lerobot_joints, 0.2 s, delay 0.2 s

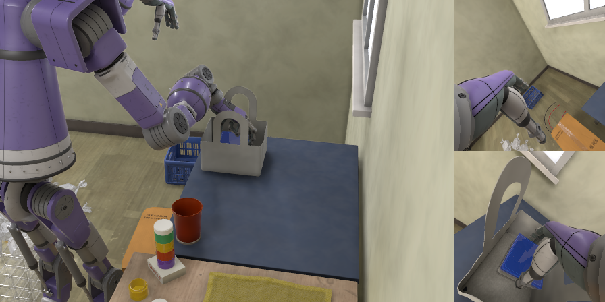R joints 24 26 -18 90 -9 -98 85, 427 -360 80, -4 -3 -100, 26 -96 2, 86, tips 14 -4 124, 24 97 125, 6 98 125, -10 43 55. L joints 66 -5 -43 89 10 -107 45, 516 -68 353, 0 0 -100, -100 0 0, 96, tips 15 12 123, 21 -106 124, 4 -106 125, -13 -107 122. Torso joints 530. Camera -906 -1020 958, 76 39 -53, 46 -89 0
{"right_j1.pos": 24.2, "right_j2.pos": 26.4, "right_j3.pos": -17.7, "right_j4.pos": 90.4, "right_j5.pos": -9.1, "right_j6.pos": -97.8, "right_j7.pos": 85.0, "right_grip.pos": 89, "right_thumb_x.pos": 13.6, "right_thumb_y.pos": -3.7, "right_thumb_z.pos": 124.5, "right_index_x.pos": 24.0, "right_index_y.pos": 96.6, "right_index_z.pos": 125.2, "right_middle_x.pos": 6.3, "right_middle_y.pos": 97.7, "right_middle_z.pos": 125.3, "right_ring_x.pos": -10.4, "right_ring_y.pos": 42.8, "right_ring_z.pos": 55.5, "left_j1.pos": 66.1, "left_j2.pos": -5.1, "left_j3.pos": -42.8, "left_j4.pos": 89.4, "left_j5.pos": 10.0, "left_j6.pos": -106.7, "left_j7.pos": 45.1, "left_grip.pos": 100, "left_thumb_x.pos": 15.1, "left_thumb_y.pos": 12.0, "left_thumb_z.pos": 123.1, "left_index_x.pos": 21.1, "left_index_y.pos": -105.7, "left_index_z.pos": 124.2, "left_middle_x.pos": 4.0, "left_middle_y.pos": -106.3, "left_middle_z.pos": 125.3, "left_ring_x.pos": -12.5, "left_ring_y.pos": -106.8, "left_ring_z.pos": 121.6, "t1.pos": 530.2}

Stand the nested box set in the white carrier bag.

{"right_j1.pos": 24.0, "right_j2.pos": 25.9, "right_j3.pos": -19.3, "right_j4.pos": 86.0, "right_j5.pos": -9.3, "right_j6.pos": -93.6, "right_j7.pos": 87.4, "right_grip.pos": 74, "right_thumb_x.pos": 16.7, "right_thumb_y.pos": 46.3, "right_thumb_z.pos": 119.5, "right_index_x.pos": 22.2, "right_index_y.pos": 70.3, "right_index_z.pos": 125.4, "right_middle_x.pos": 6.0, "right_middle_y.pos": 75.2, "right_middle_z.pos": 123.9, "right_ring_x.pos": -10.4, "right_ring_y.pos": 42.8, "right_ring_z.pos": 55.4, "left_j1.pos": 65.9, "left_j2.pos": -5.0, "left_j3.pos": -42.8, "left_j4.pos": 89.2, "left_j5.pos": 10.0, "left_j6.pos": -106.5, "left_j7.pos": 45.1, "left_grip.pos": 100, "left_thumb_x.pos": 15.1, "left_thumb_y.pos": 12.0, "left_thumb_z.pos": 123.1, "left_index_x.pos": 21.1, "left_index_y.pos": -105.7, "left_index_z.pos": 124.2, "left_middle_x.pos": 4.0, "left_middle_y.pos": -106.2, "left_middle_z.pos": 125.3, "left_ring_x.pos": -12.5, "left_ring_y.pos": -106.8, "left_ring_z.pos": 121.6, "t1.pos": 531.1}
